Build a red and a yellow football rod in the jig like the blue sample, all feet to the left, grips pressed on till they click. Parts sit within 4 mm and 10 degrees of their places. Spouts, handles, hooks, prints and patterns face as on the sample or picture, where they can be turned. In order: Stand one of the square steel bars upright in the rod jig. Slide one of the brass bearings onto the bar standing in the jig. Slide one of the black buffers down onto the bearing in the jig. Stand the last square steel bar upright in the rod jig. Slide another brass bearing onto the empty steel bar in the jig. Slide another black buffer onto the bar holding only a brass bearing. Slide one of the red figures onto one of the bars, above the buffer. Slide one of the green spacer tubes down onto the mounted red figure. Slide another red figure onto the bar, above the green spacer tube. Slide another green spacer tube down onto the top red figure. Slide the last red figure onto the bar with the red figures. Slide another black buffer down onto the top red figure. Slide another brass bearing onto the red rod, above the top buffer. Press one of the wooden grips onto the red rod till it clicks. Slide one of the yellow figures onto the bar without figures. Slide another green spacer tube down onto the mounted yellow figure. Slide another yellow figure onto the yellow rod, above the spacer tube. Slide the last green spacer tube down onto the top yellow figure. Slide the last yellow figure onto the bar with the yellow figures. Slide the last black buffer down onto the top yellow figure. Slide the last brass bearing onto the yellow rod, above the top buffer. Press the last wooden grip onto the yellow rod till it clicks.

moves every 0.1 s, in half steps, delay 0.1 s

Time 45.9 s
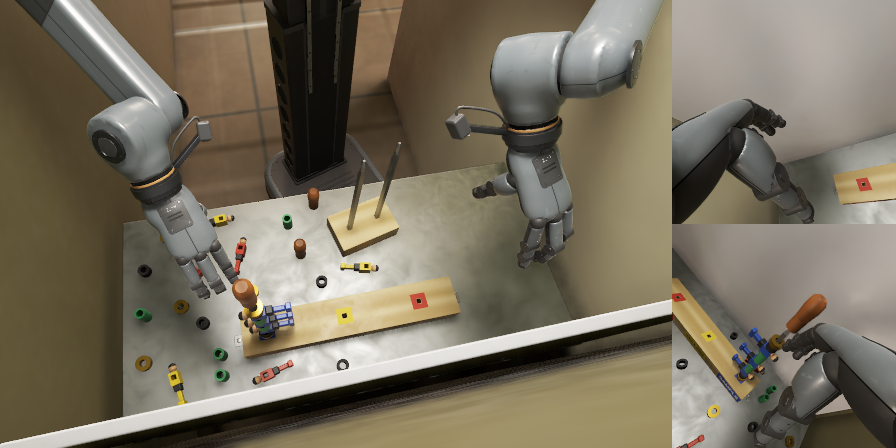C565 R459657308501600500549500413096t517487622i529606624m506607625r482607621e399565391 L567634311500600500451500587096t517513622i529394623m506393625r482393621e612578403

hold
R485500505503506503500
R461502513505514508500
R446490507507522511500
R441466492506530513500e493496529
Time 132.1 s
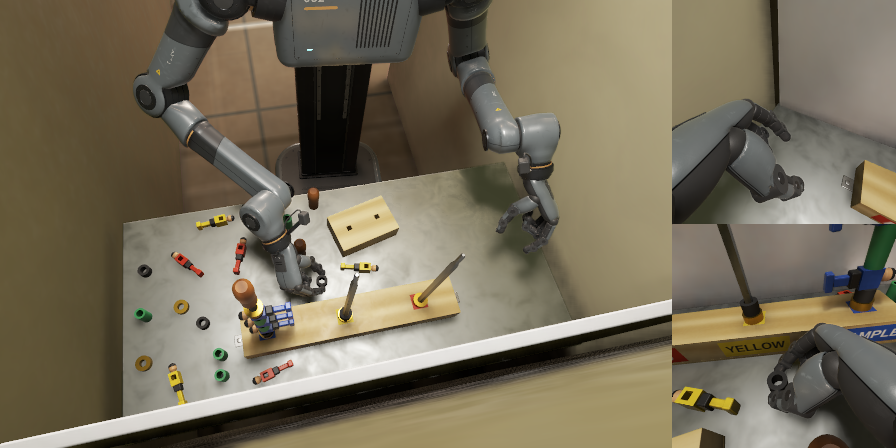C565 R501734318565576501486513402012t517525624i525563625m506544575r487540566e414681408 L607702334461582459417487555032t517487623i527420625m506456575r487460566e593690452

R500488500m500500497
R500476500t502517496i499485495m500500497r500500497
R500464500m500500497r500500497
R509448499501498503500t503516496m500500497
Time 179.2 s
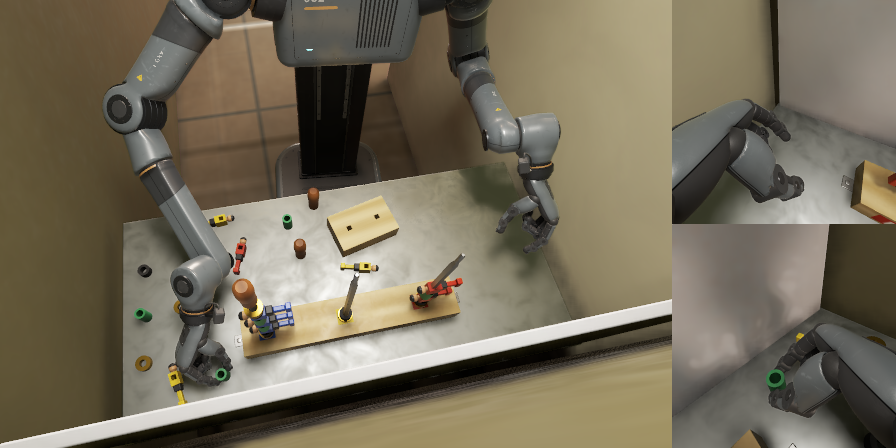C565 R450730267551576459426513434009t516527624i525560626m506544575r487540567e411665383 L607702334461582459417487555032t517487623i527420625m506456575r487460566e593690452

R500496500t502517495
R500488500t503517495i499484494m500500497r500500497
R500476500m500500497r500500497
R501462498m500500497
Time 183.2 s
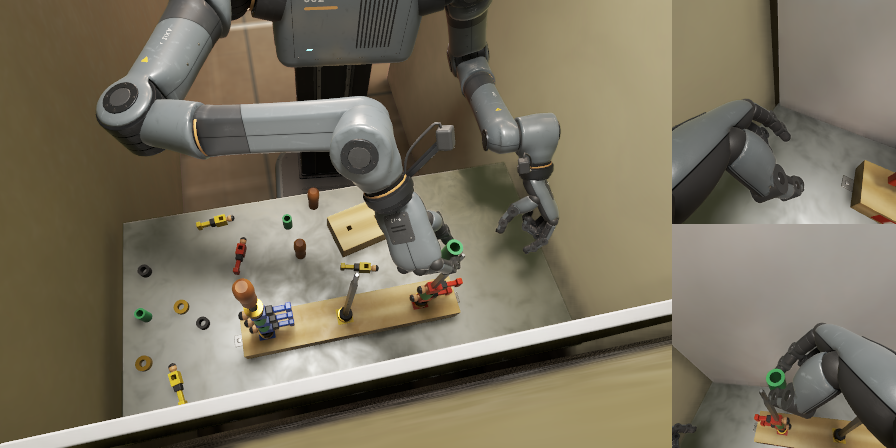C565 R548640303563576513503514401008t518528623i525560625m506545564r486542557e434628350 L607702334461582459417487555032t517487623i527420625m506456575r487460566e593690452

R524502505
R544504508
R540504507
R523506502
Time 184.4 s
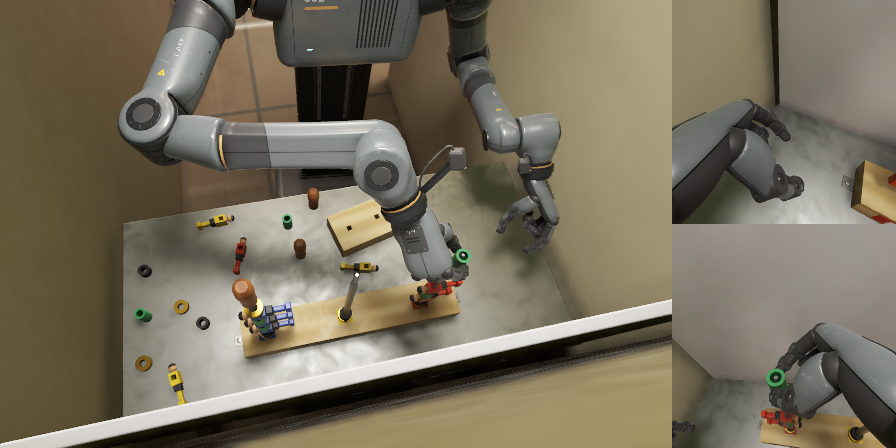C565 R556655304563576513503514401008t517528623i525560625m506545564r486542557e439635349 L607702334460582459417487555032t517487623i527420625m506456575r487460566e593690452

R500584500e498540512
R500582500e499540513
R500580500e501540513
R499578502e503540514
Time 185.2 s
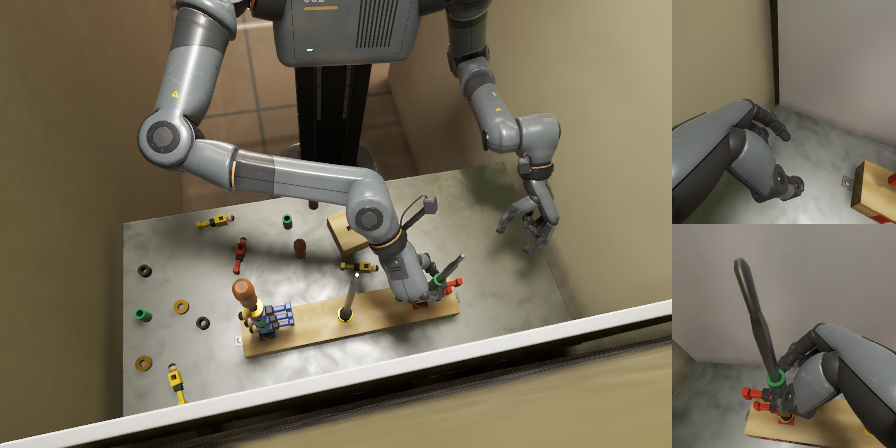C565 R556685304564576513503514401008t517528623i525560625m506545564r486542557e439650354 L607702334461582459417487555032t517487623i527420625m506456575r487460566e593690452

Rt503516496
hold
Rt502512497i499487495
R500500500t501504499i500496499
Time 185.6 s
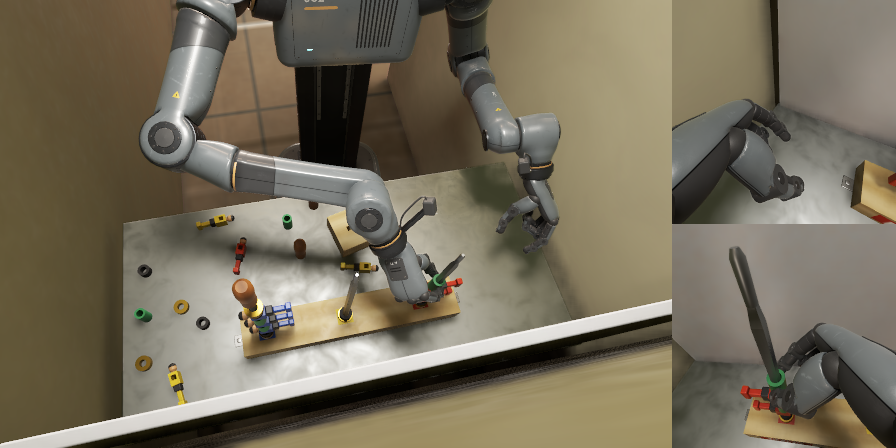C565 R556686304564576513503514401008t517528623i525560625m506545564r486542557e439650354 L607702334461582459417487555032t517487623i527420625m506456575r487460566e593690452

R500502500t501500500i500501500
Rt501499500i500501500
Rt501498500i500502500
R498498499t500498500i500502500
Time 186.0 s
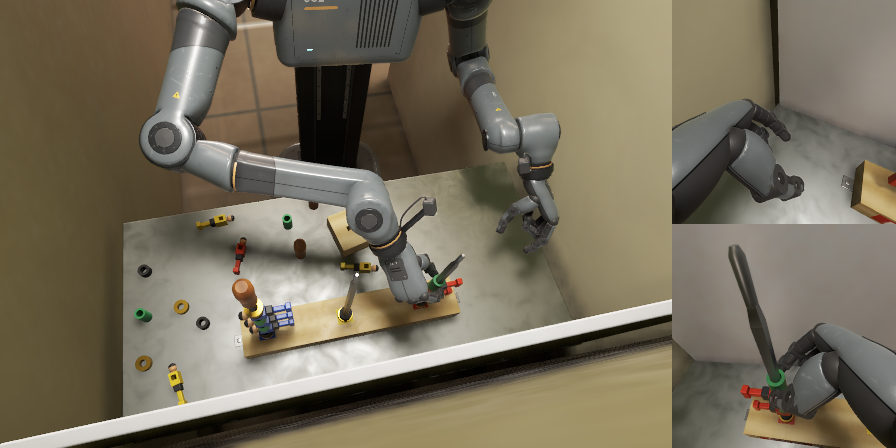C565 R556686304564576513503514401010t517527623i525562625m506545564r486542557e439650354 L607702334461582459417487555032t517487623i527420625m506456575r487460566e593690452

R496496499t500494500i501507500m500500502r500499502
R488488498t500490500i501513499m500499505r500499505
R482478497t500488500i501514499m500500506r500498506
R478454496499494504500t500493500i501510500m500500506r500499506
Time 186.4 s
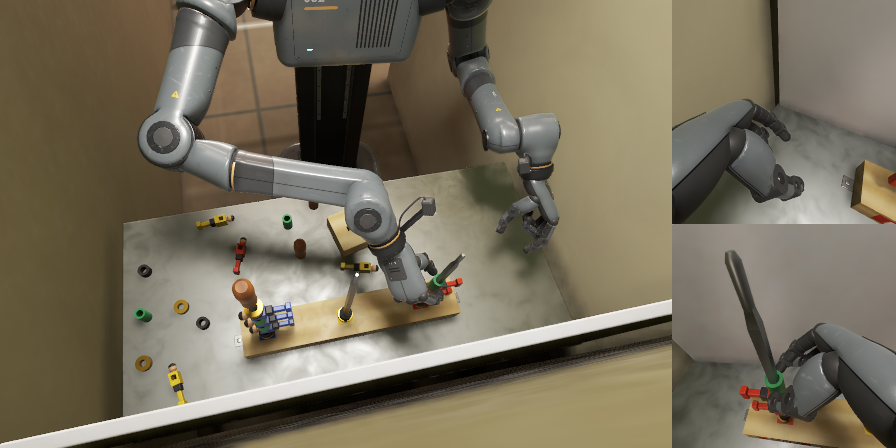C565 R555685303564576512503514401019t517521623i525568625m506544566r487541559e438650354 L607702334460582459417487555032t517487623i527420625m506456575r487460566e593690452

R477428493497488507500t500498500m500500506r500499505
R471410491499486508500r500500504e475428486
R464404488499484508500m500500503
R454404485497484507500
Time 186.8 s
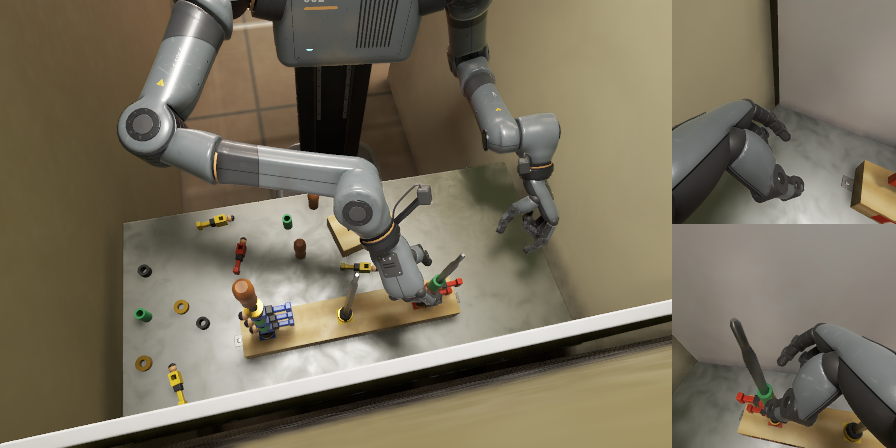C565 R549672302560579516509513401030t517515623i526578625m506544573r487540565e433640352 L607702334461582459417487555032t517487623i527420625m506456575r487460566e593690452

R447408482498486506500m500500501
R439416481500488504500
R431422478500490504500
R425428473499492504500
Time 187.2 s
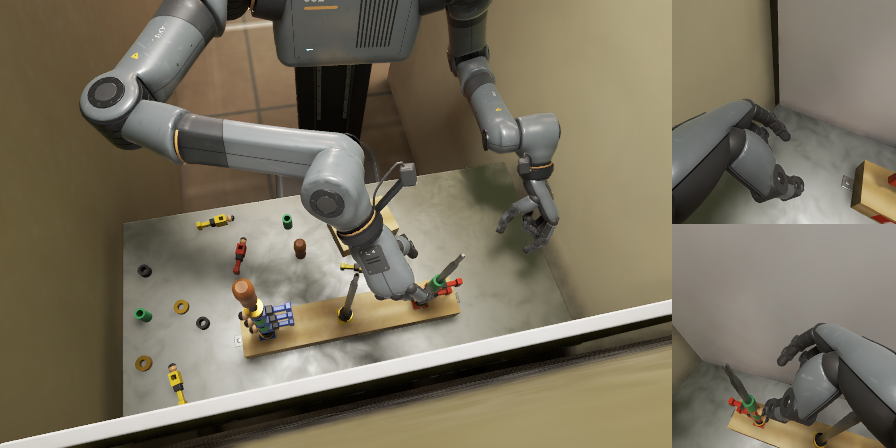C565 R538652299554581520519512403030t517515623i526578625m506544575r487540566e426627353 L607702334460582459417487555032t517487623i527420625m506456575r487460566e593690452

R421432472499492504500
R416438472499492502500e465464523 Le500502500
R414444472500492500500
R410452472500494500500
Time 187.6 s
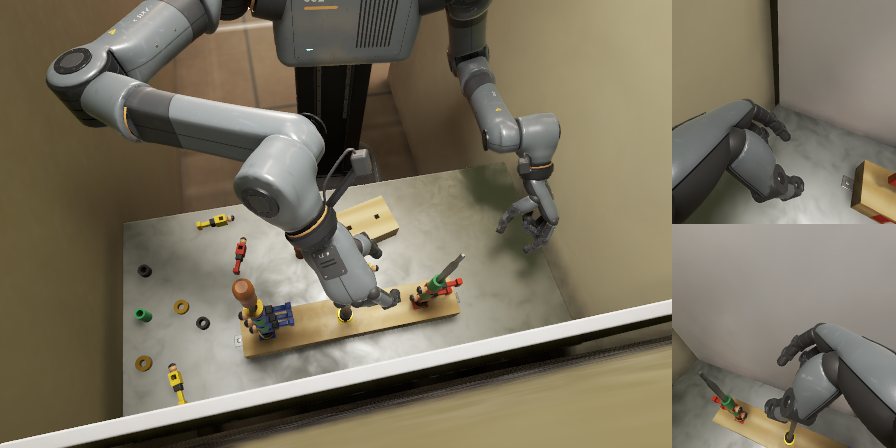C565 R521638293551583523525511404030t517515623i526578625m506544575r487540566e418619358 L607702334460582459417487555032t517487623i527420625m506456575r487460566e593690452

R408458472501494503500
R404466472501494503500
R401472473500494500500
R399484474
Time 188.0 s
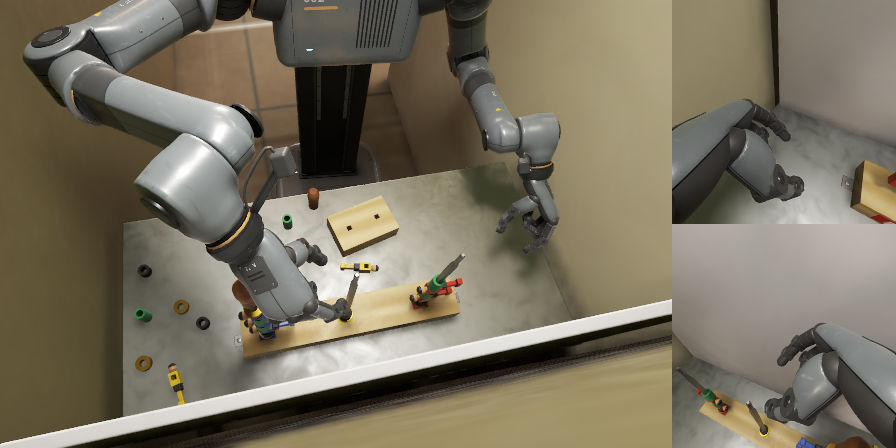C565 R501628287550583525529511405030t517515623i526578625m506544575r487540566e412616362 L607702334460582459417487555032t517487623i527420625m506456575r487460566e593690452

R398496476500496500500e480494520
R399512479e479498522 Le506496502
R401528484503496499500e479506522
R409550491
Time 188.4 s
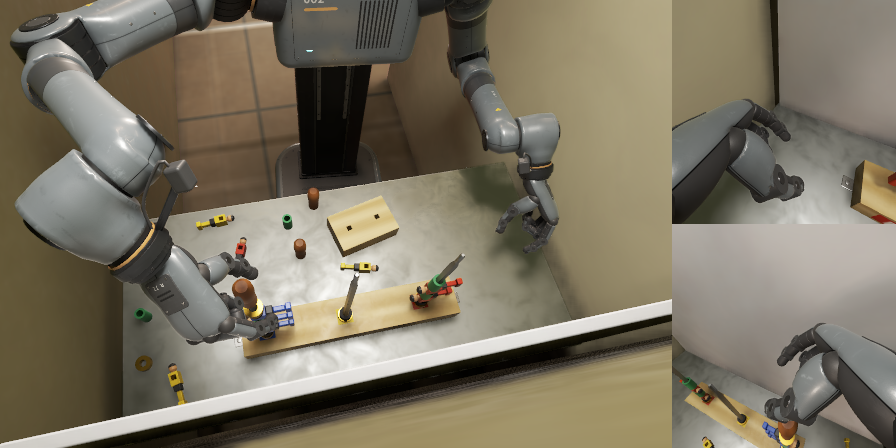C565 R479627282549583526532511406030t517515623i526578625m506544575r487540566e407615367 L607702334460582459417487555032t517487623i527420625m506456575r487460566e594690452

R419568495
R432580500
R444588507
R453594512
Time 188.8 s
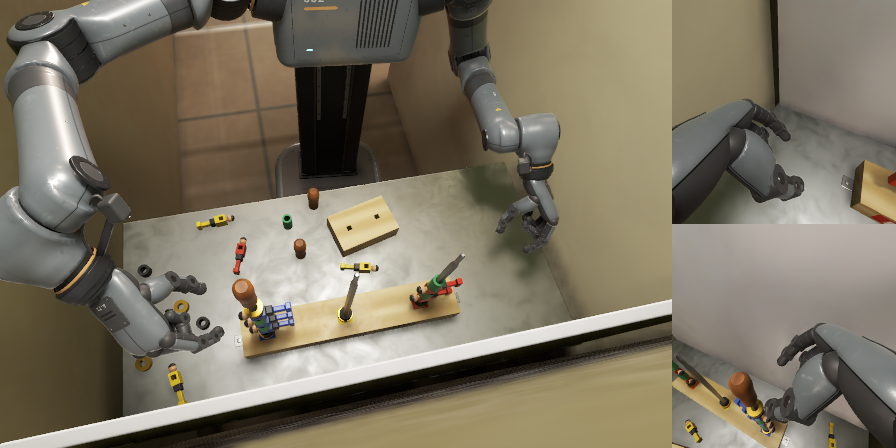C565 R462640280549582528533512406030t517515623i526578625m506544575r487540566e402619373 L607702334460582459417487555032t517487623i527420625m506456575r487460566e594690453

R460598515
R465600514e484520526
R468600516
R470602516
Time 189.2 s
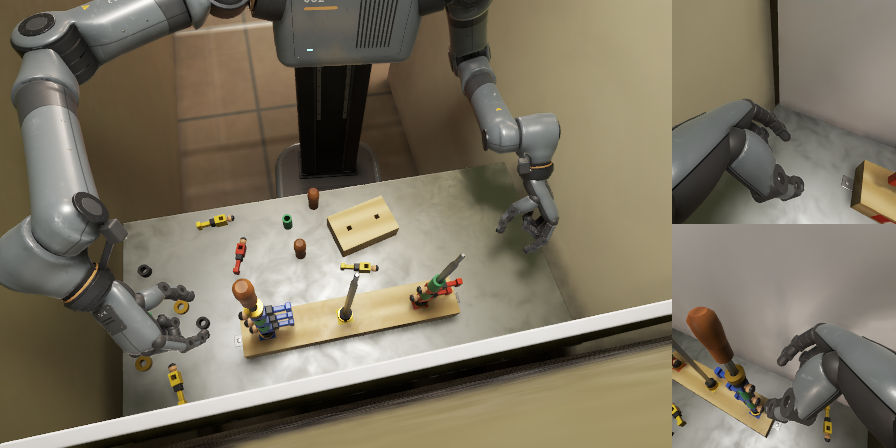C565 R453661283549582528533512406030t517515623i526578625m506544575r487540566e398624379 L607702334461582459417487555032t517487623i527420625m506456575r487460566e594690452

R472602517
R472600517500502500500
R472598517
R470582512
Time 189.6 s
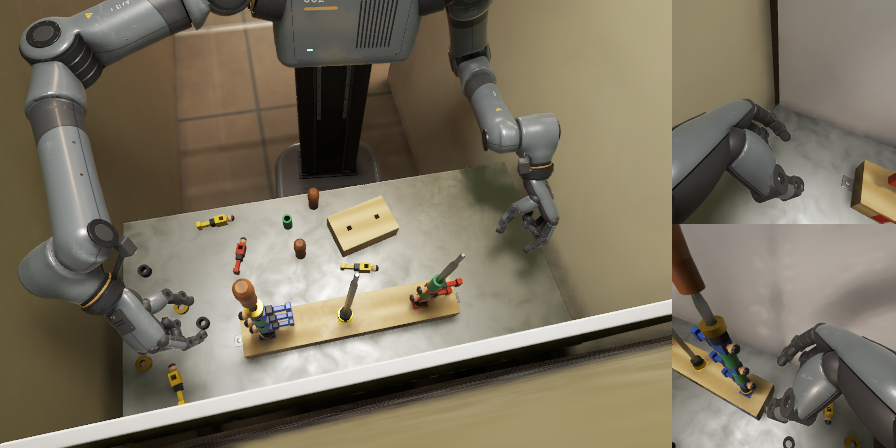C565 R446683286550582527533512406030t517515623i526578625m506544575r487540566e396631382 L607702334461582459417487555032t517487623i527420625m506456575r487460566e594690452

R469558508
R481528504
R495508502
hold
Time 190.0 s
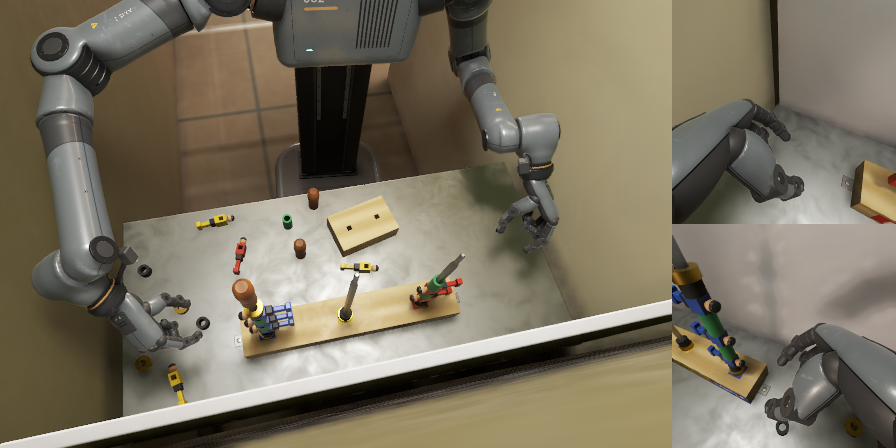C565 R441697288550582527532512406030t517515623i526578625m506544575r487540566e396636384 L607702334461582459417487555032t517487623i527420625m506456575r487460566e594690452

hold
hold
hold
R500500500e501512503
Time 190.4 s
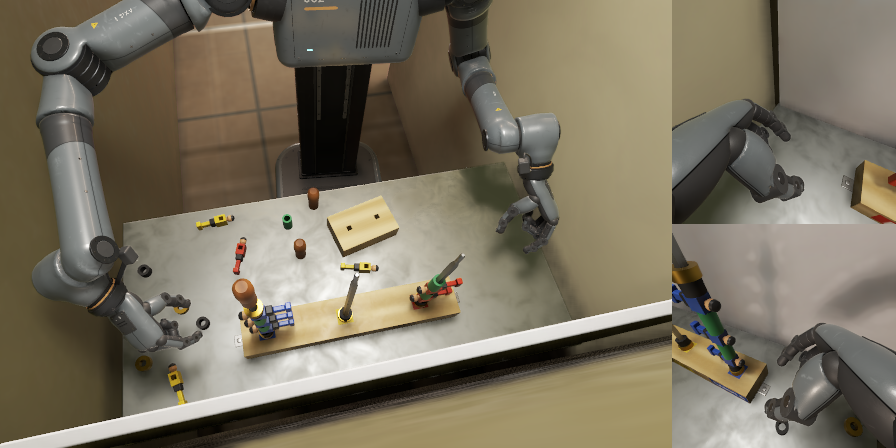C565 R441696288550582527532512406030t517515623i526578625m506544575r487540566e396636384 L607702334461582459417487555032t517487623i527420625m506456575r487460566e594690452

Re503530508
Re507544509
Re511550511
Re514552509
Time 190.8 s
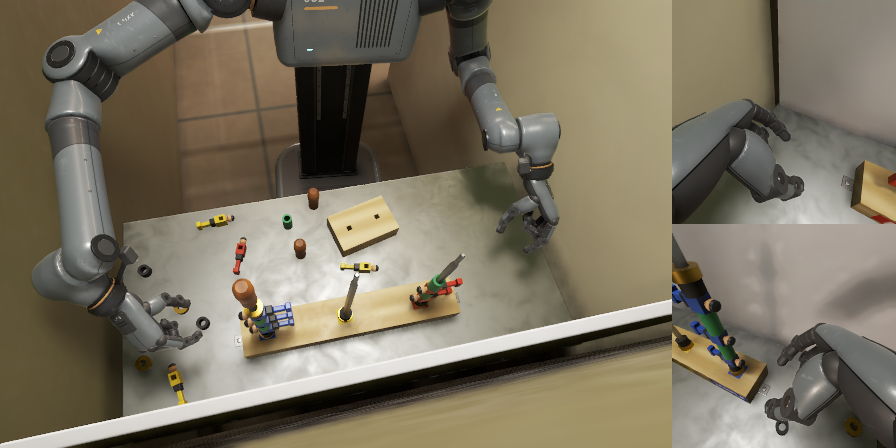C565 R441696288550582527532512406030t517515623i526578625m506544575r487540566e397642385 L607702334461582459417487555032t517487623i527420625m506456575r487460566e594689452

Re518552505
Re519548505
hold
hold
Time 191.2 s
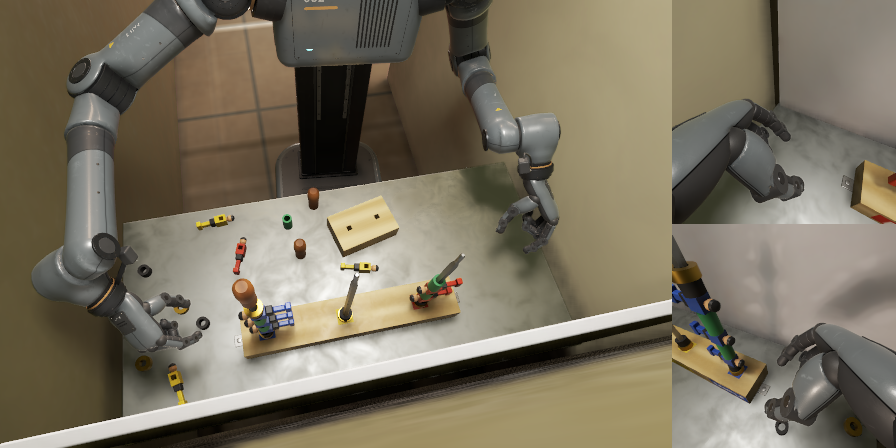C565 R440696288550582527532512406030t517515623i526578625m506544575r487540566e401652386 L607702334461582459417487555032t517487623i527420625m506456575r487460566e594689453

hold
R503506510500512500500t500502500i500498500
R502510518500522500500t500503500i500496499
R502512524500530500500t500508499i499491498m500500498r500500498
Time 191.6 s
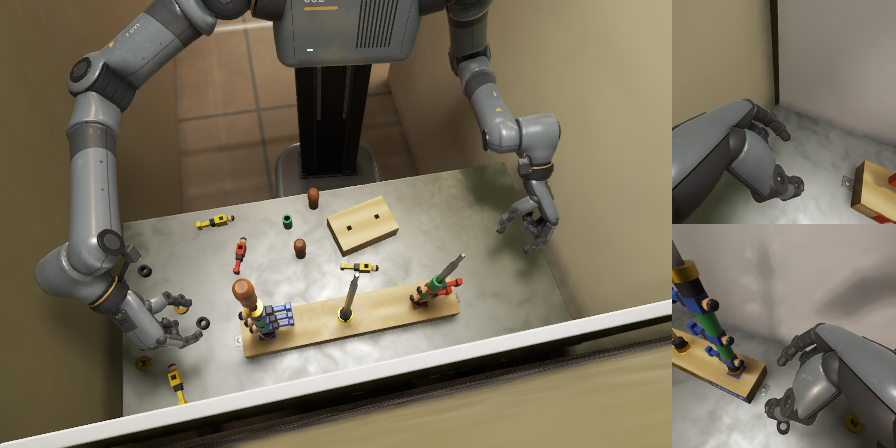C565 R441697289551582524527512404028t517516623i526577625m506544575r487540566e400653388 L607702334461582459417487555032t517487623i527420625m506456575r487460566e594689453

R500512523498536499500t500502500i500497500m500499500r500499500
R498514523498536499500t500499500i500502500m500500501r500500501
R499514521500536500500i500504501m500500501
R500514517500536500500
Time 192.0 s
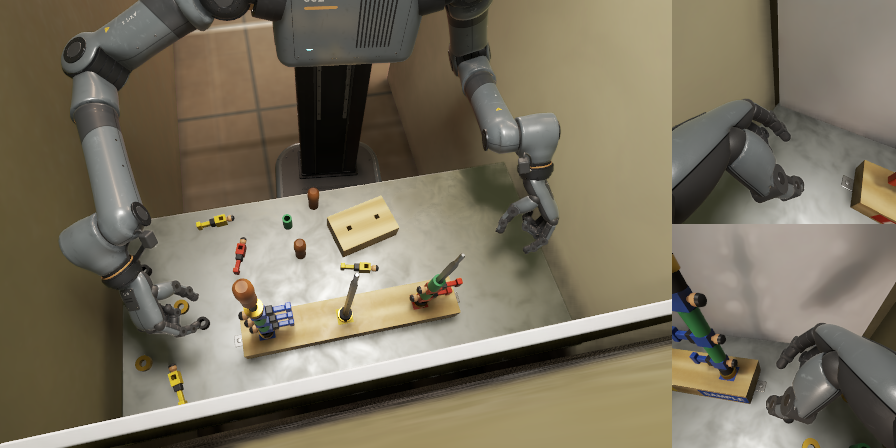C565 R440700293556583510502511401024t517519623i526574625m506544575r487540567e395653400 L607702334460582459417487555032t517487623i527420625m506456575r487460566e594689453

R498516516500538500500
R498514516500538500500
R500514517500536500500
R503514516500536500500
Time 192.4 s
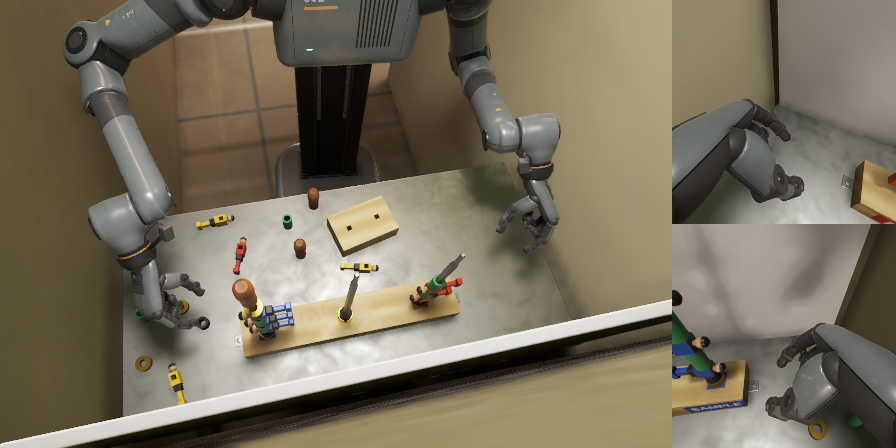C565 R440703296556583495474511404026t517517623i526576625m506544575r487540567e393654408 L607702334461582459417487555032t517487623i527420625m506456575r487460566e594689453

R504514517500538500500
R508512518500538500500
R511512521498536499500
R512512524498536499500
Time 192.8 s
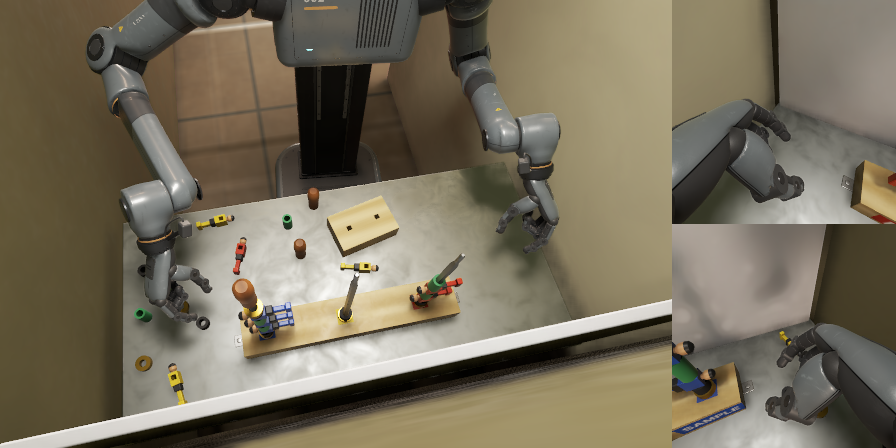C565 R441706300553582480449512415026t517517623i526575625m506544575r487540567e397663416 L607702334461582459417487555032t517487623i527420625m506456575r487460566e594689453

R515512527500538500500
R519512529500538500500
R520512531500536500500
R521512536502536501500e538536519
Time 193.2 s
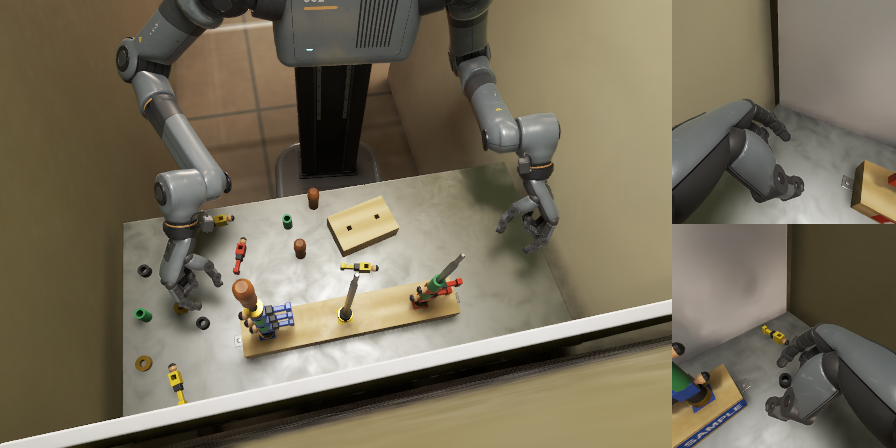C565 R444708305546582465427512432026t517517623i526575625m506544575r487540567e405674422 L607702334461582459417487555032t517487623i527420625m506456575r487460566e594689453

R521512540502536501500e536532518
R522512543499536502500e540532519
R523514545499536502500e543532523
R521512551500536500500e545528523
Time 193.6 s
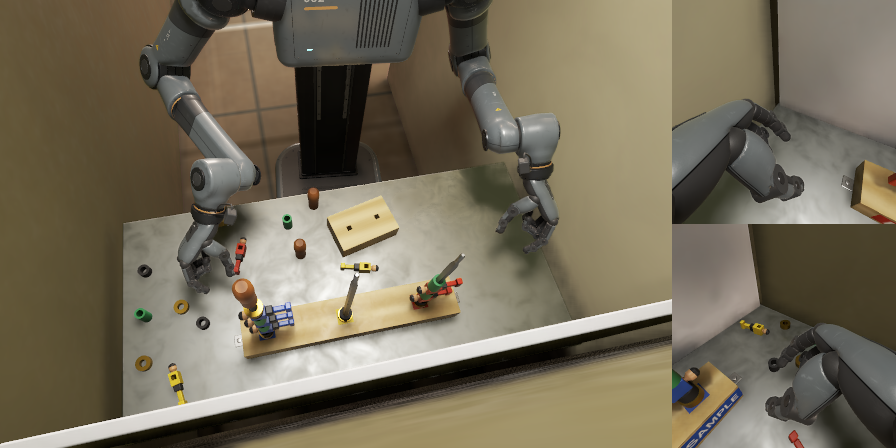C565 R448711314534582454412511454026t517517623i526575625m506544575r487540567e413681427 L607702334461582459417487555032t517487623i527420625m506456575r487460566e594690453

R520512555500536500500e544526525
R519514556502538501500e542524525
R518516558502538501500
R517516556502536501500
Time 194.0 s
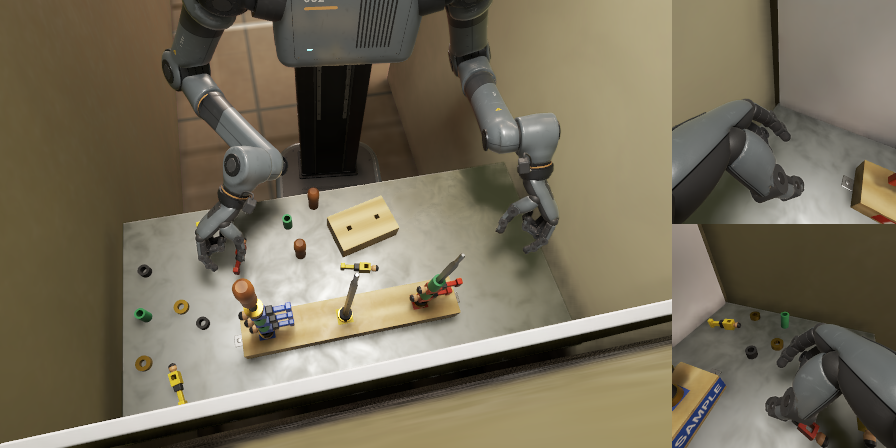C565 R451714325520582447403512481026t517517623i526575625m506544575r487540567e422687432 L607702334461582459417487555032t517487623i527420625m506456575r487460566e594690452

R515518555502536501500
R513520550502536501500
R513522544502536501500e558516518
R511524534502536501500e570518514
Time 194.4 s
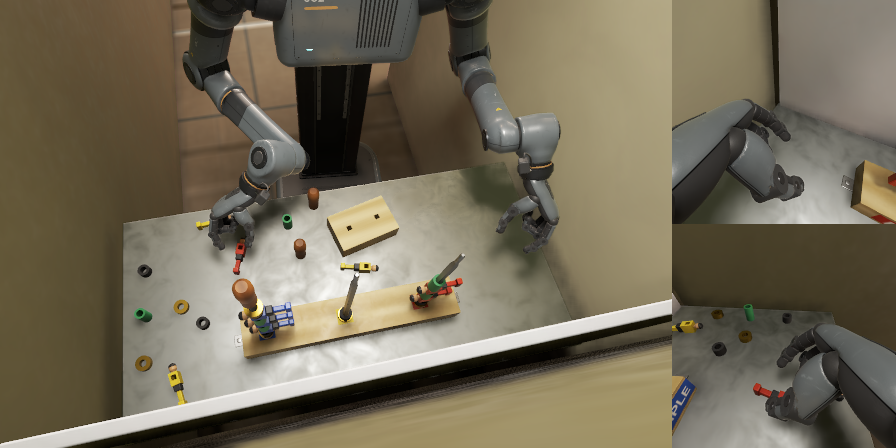C565 R454718337505583444401511508026t517517623i526575625m506544575r487540567e432691438 L607702334461582459417487555032t517487623i527420625m506456575r487460566e594690452

R509524523503536499500e566516506
R507522511500530500500e550512493
R503518503500524500500e533508487
hold
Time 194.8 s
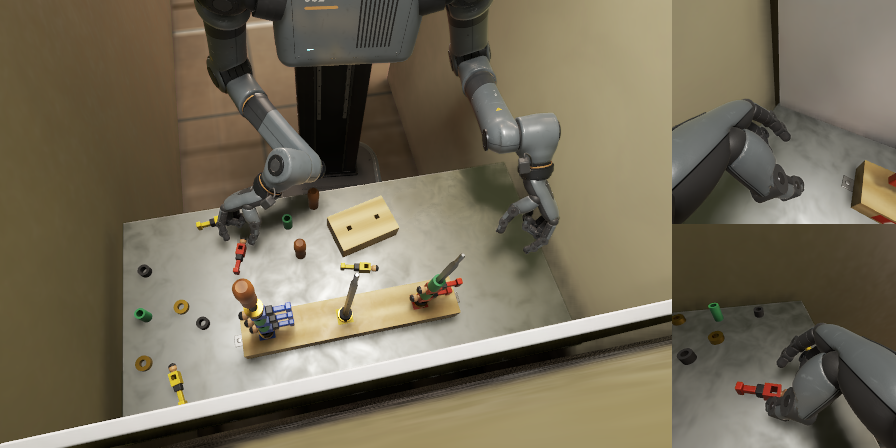C565 R455723341492583445406512532026t517517623i526575625m506544575r487540567e445694439 L607702334461582459417487555032t517487623i527420625m506456575r487460566e594689453

R500502500500504500500
hold
hold
R498516489t500506500i500495500
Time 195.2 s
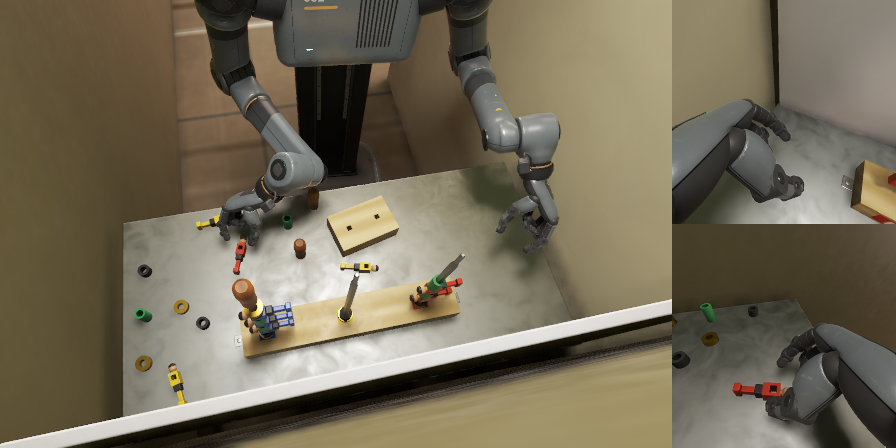C565 R455724341490583445407512535026t517517623i526575625m506544575r487540567e448694438 L607702334461582459417487555032t517487623i527420625m506456575r487460566e594689453

R494532481
R494534483i500495500
R498530489t500504500i500495500
R500522496t500503500i500495500
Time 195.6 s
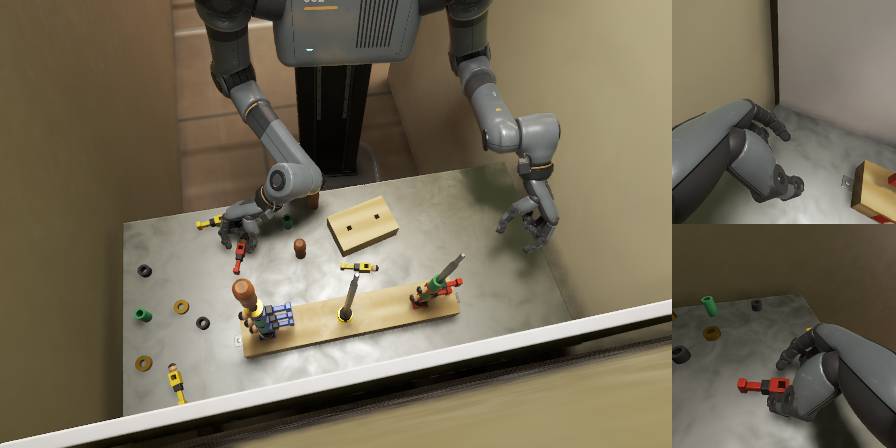C565 R454729338490583445407512535018t517523623i526570625m506544575r487540567e448695436 L607702334461582459417487555032t517487623i527420625m506456575r487460566e594689453

R501514498t500503500i500495500
R500510500t500503500i500495500
Rt500504500i500495500
R500502500t500504500i500495500
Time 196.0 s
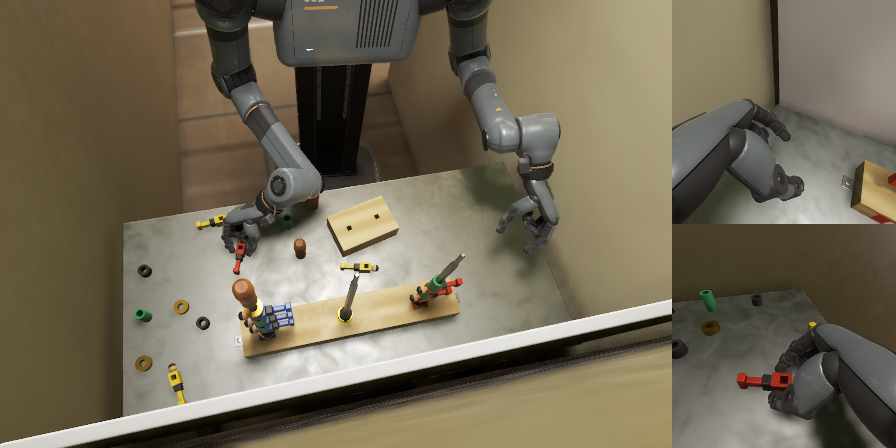C565 R454733337490583445407512535011t517526623i525564625m506544575r487540567e448695436 L607702334461582459417487555032t517487623i527420625m506456575r487460566e594689453

Rt500504500i500495500
Rt500504500i500494500
Rt500503499i500496498r500500499
Rt501509497i499491496m500500498r500500497
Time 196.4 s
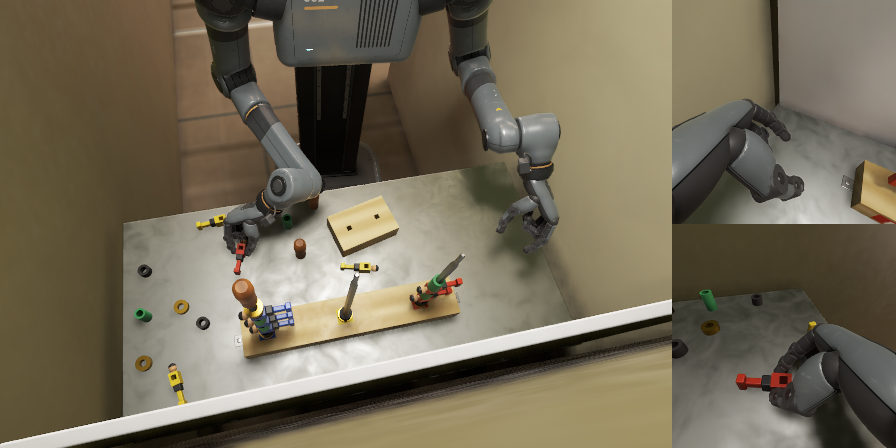C565 R454733337490583445407512535007t517529624i525560626m506544575r487540567e448695436 L607702334461582459417487555032t517487623i527420625m506456575r487460566e594689453

R500496500t502515495i499486494m500500497
R500488500r500500497
R499476502i499486495m500500497r500500497
R500468500t503514496m500500497r500500497
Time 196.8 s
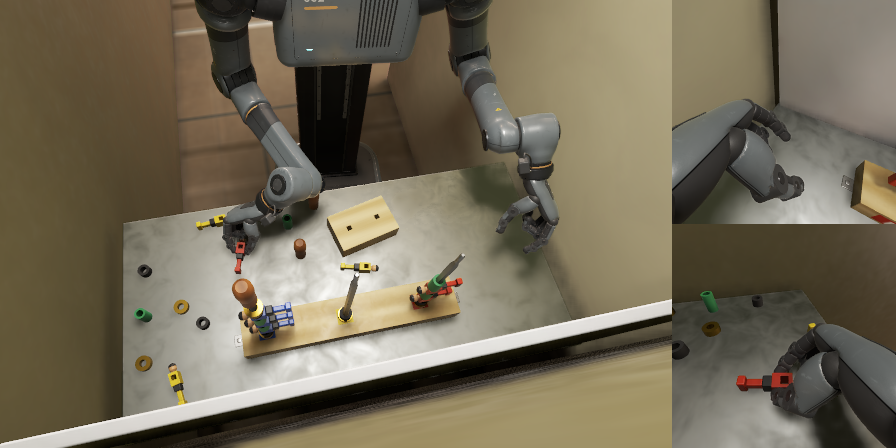C565 R454731337490583445407512535005t516530623i525559624m506544572r487540564e448695436 L607702334461582459417487555032t517487623i527420625m506456575r487460566e594689453

R501472498500490500500m500500497r500500497e485498501
R503478497500480500500m500500497r500500497e470496506
R508478495500470500500
R517472489498466499500m500500497r500501497
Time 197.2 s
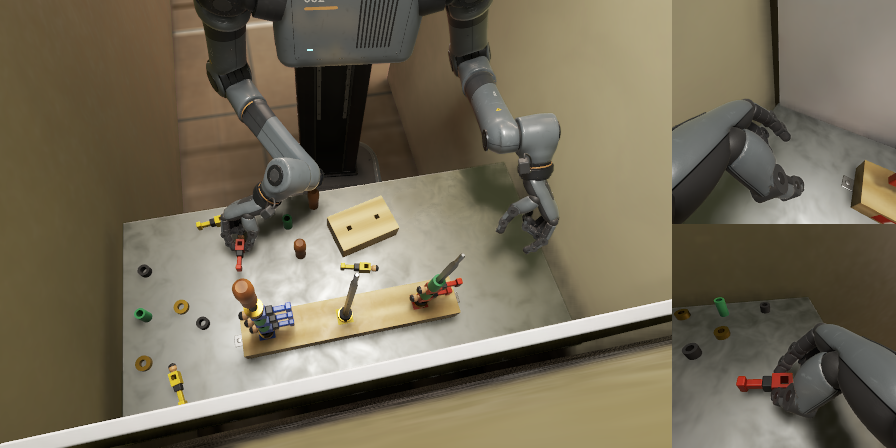C565 R455725337495583445404512526005t516530623i525559625m506544568r487541560e445694436 L607702334460582459417487555032t517487623i527420625m506456575r487460566e594690453

R527466485498464499500
R536462479498464499500t504514496m500500497
R542458473496464500500m500500497r500501499
R549454472494464498500e477496476
